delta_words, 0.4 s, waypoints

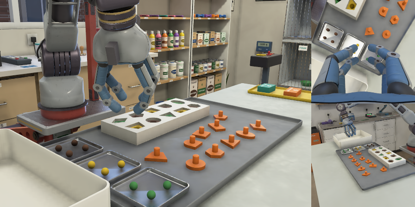R -47 151 560, 8 94 34, 97 0 -22, 23, tips 18 -20 147, 18 20 147, -18 19 147, -18 -20 147. Base. Camera 318, 0 27 96, 100 -1 0

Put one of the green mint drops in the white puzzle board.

R right 8 down 98 near 40 tipaway 0i500500500m500501500r500500500 B500500500
